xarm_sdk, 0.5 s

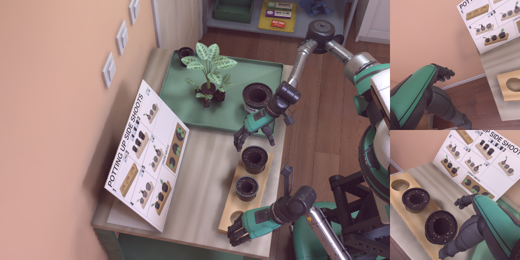R 450 -133 133, -3 23 -97, 100 5 -1, 96, tips 15 -10 124, 24 105 124, 6 106 126, -10 42 57, -22 41 54. L 511 229 265, 0 0 -100, -100 0 0, 96, tips 15 12 123, 21 -106 124, 4 -106 125, -13 -107 122, -28 -104 102. Base. Camera 662 782 1561, -1 -57 -82, -100 6 -3
right.set_servo_cartesian([449.7, -132.7, 132.9, -179.2, -13.2, 92.9])
right.set_gripper_position(850)
right.move_thumb(15.0, -10.4, 123.5)
right.move_index(23.9, 104.8, 124.1)
right.move_middle(5.9, 105.5, 125.6)
right.move_ring(-10.2, 42.0, 57.5)
right.move_little(-21.8, 40.7, 53.6)
left.set_servo_cartesian([511.0, 229.1, 265.3, 179.9, 0.0, -90.0])
left.set_gripper_position(850)
left.move_thumb(15.1, 12.0, 123.1)
left.move_index(21.1, -105.7, 124.2)
left.move_middle(4.0, -106.2, 125.3)
left.move_ring(-12.5, -106.9, 121.5)
left.move_little(-28.1, -104.4, 102.2)
base.move(0.0, 0.0, 0.0)

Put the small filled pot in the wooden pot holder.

right.set_servo_cartesian([445.4, -247.4, 166.0, -181.6, -18.2, 82.6])
right.move_thumb(15.4, -12.6, 123.2)
right.move_index(24.0, 105.1, 124.1)
right.move_middle(5.8, 105.9, 125.6)
right.move_ring(-10.2, 40.0, 65.5)
right.move_little(-21.8, 39.7, 58.6)
left.set_servo_cartesian([510.8, 228.7, 265.4, 180.0, 0.0, -90.0])
